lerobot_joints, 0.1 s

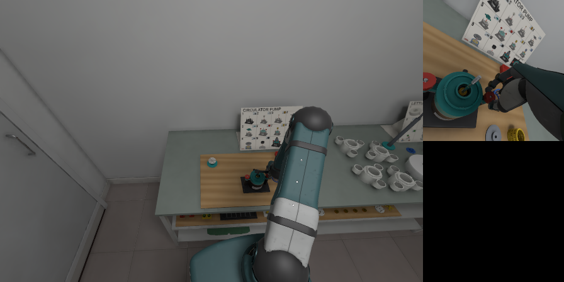R joints 32 57 114 -28 0, 498 -258 872, -1 0 -100, 85 -53 -1, 3, tips 2 34 124, 26 59 125, 5 45 77. Torso joints 787. Camera 18 159 1739, 67 -12 -73, -18 -98 0
{"j1.pos": 32.1, "j2.pos": 56.8, "j3.pos": 114.3, "j4.pos": -27.7, "j5.pos": -0.1, "grip.pos": 3, "thumb_x.pos": 2.4, "thumb_y.pos": 34.0, "thumb_z.pos": 124.0, "index_x.pos": 26.0, "index_y.pos": 58.9, "index_z.pos": 125.4, "middle_x.pos": 5.4, "middle_y.pos": 45.3, "middle_z.pos": 76.7, "t1.pos": 787.4}

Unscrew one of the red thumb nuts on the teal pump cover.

{"j1.pos": 32.2, "j2.pos": 56.9, "j3.pos": 114.1, "j4.pos": -27.7, "j5.pos": -0.2, "grip.pos": 1, "thumb_x.pos": -0.6, "thumb_y.pos": 34.0, "thumb_z.pos": 124.0, "index_x.pos": 30.0, "index_y.pos": 58.9, "index_z.pos": 125.4, "middle_x.pos": 5.4, "middle_y.pos": 45.3, "middle_z.pos": 76.7, "t1.pos": 787.4}
